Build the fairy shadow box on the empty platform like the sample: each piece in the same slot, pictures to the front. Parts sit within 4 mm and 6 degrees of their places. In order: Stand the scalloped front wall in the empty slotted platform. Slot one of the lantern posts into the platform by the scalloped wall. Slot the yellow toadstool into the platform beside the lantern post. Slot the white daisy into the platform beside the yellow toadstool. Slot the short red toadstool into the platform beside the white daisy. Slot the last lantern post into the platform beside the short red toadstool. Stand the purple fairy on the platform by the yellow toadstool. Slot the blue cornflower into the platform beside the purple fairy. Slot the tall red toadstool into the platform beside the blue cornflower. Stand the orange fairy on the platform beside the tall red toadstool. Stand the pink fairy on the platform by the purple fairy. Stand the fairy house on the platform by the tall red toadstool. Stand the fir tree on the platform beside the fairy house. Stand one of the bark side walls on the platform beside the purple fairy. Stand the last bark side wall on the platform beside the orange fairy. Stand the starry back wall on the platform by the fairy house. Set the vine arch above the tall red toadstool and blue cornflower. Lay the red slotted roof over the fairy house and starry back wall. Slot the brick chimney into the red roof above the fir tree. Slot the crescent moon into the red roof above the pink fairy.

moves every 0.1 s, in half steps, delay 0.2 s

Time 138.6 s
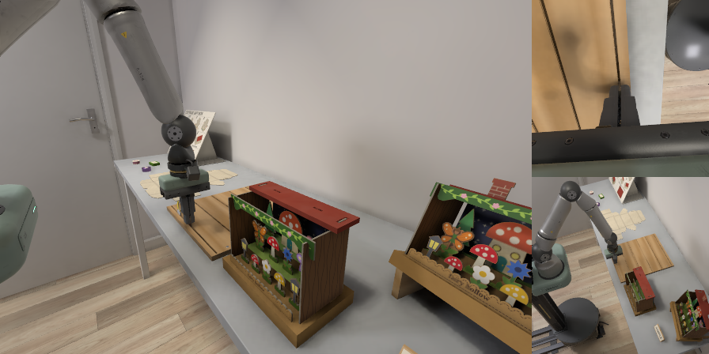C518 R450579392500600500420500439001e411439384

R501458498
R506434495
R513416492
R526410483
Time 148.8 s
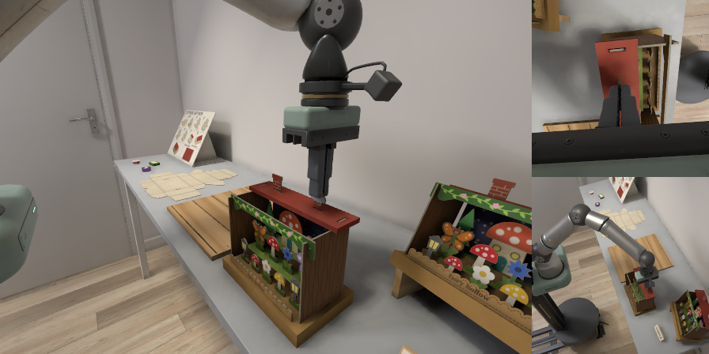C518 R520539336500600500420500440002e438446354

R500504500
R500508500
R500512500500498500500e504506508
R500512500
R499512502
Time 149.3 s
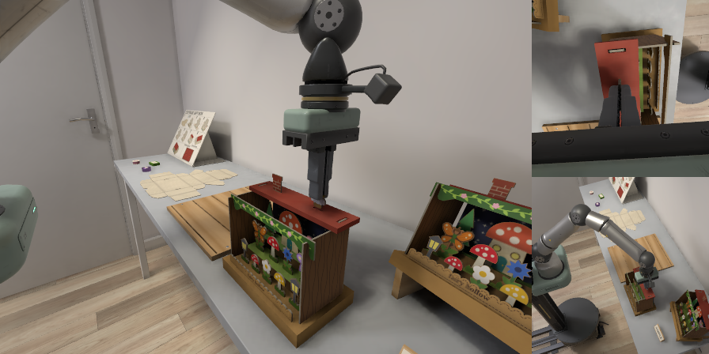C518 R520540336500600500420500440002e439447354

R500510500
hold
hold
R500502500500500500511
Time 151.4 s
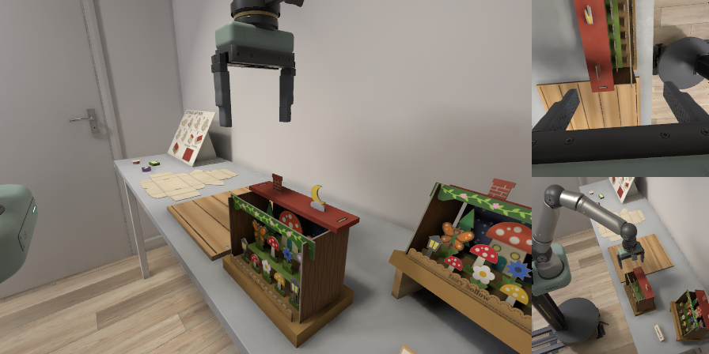C518 R495511350500600500420500439110e408424355

hold
R500500500
hold
hold
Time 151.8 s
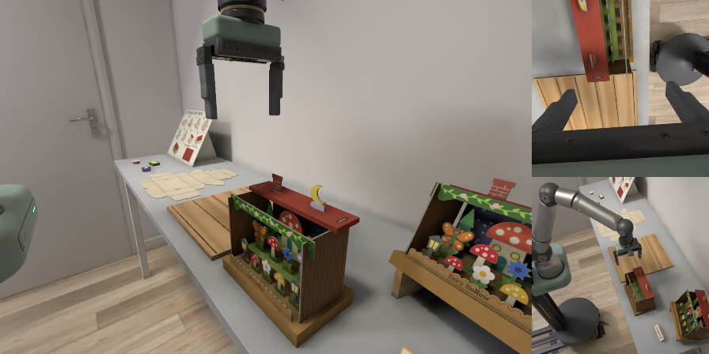C518 R492510351500600500420500439110e406423354

hold
hold
hold
hold
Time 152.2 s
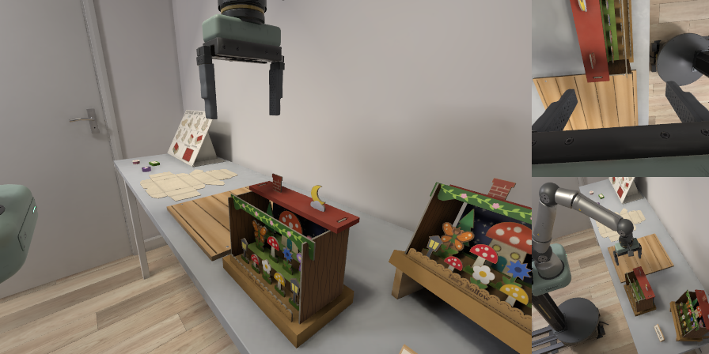C518 R492510351500600500420500439110e406423354

hold
hold
hold
hold
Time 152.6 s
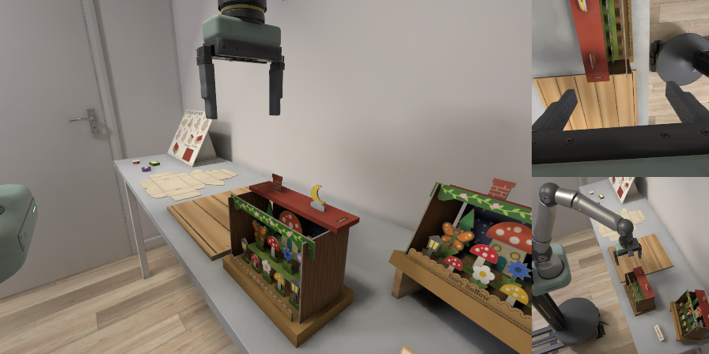C518 R492510351500600500420500439110e406423354

done
